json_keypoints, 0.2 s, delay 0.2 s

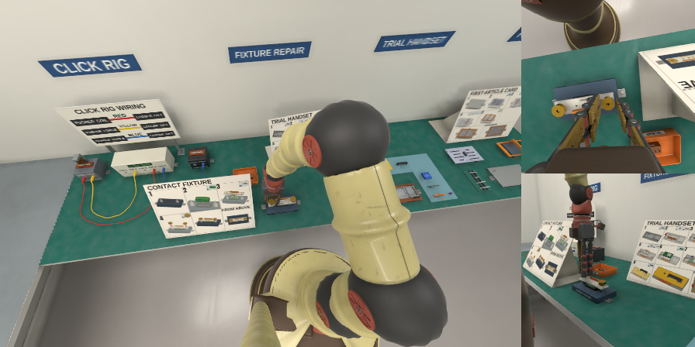R 395 203 79, -1 -1 -100, -17 99 -1, 33. Base. Camera 42 204 939, 50 7 -87, 15 -99 0
{"arm": {"points": [395.2, 203.9, 199.1, 399.0, 177.0, 79.2, 390.1, 229.2, 78.9]}, "base": [0.0, 0.0, 0.000]}

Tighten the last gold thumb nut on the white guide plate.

{"arm": {"points": [395.1, 203.7, 199.2, 397.6, 184.1, 79.3, 391.1, 221.8, 79.1]}, "base": [0.1, 0.0, 0.000]}
